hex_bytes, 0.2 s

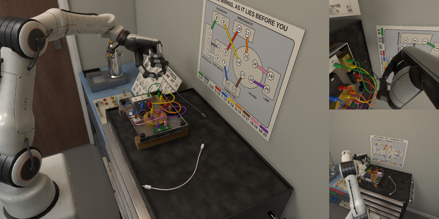R -25 543 937, 36 61 -70, 89 -1 45, 0, tips 26 53 154, 26 80 157, 9 64 90, -14 60 80, -31 59 73. Base. Camera 740, 0 60 80, 100 0 0

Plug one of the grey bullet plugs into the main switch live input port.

96669A8B782B807822FFF8008008008008008008008008008018067F3800800800800800800
